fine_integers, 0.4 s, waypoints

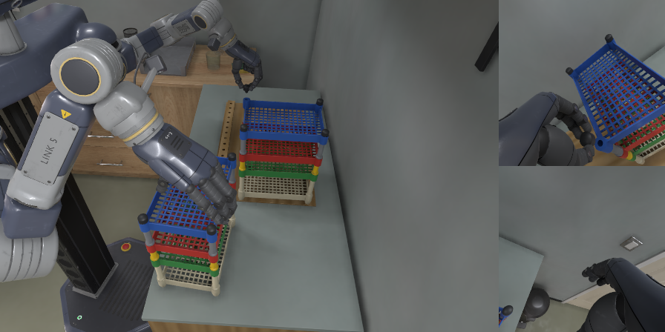R 561 -208 524, 0 0 -100, 100 0 0, 96, tips 15 -12 123, 21 106 124, 4 106 125, -13 107 122, -28 104 102. L 467 372 372, 1 0 -100, -97 -25 -1, 15, tips 15 -31 124, 24 -61 125, 6 -60 125, -10 -42 56, -22 -41 51. Base. Camera 733 -520 945, -19 68 -71, 95 30 4
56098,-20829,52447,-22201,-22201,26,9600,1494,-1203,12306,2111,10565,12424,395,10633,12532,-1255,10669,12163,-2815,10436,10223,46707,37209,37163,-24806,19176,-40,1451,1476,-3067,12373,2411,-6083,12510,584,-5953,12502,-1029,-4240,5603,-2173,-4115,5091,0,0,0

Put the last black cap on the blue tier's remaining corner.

56070,-20863,52449,-22197,-22196,34,9600,1492,-1200,12307,2112,10562,12425,393,10631,12533,-1256,10666,12164,-2816,10434,10224,46824,37124,36203,-24792,19180,-39,46,1566,-4043,12093,2211,-5383,12310,584,-5553,12402,-1052,-4269,5593,-2151,-4165,5086,0,0,-1
